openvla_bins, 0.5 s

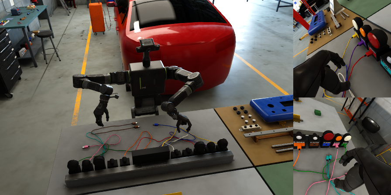R -288 168 1535, 14 87 47, -52 47 -71, 44, tips 15 17 124, 23 76 125, 7 76 126, -10 41 66, -21 39 60. L 257 229 1568, 7 90 43, -98 14 -13, 44, tips 15 -17 124, 24 -76 125, 6 -77 125, -10 -40 66, -21 -39 60. Base. Camera 1191, -3 -84 -55

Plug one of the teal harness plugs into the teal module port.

128 128 128 128 128 128 118 128 128 128 128 128 128 128 128 128 128 128 128 128 128 128 119 127 128 128 127 127 117 128 128 128 128 128 128 128 128 128 128 128 128 128 128 128 128 128 128
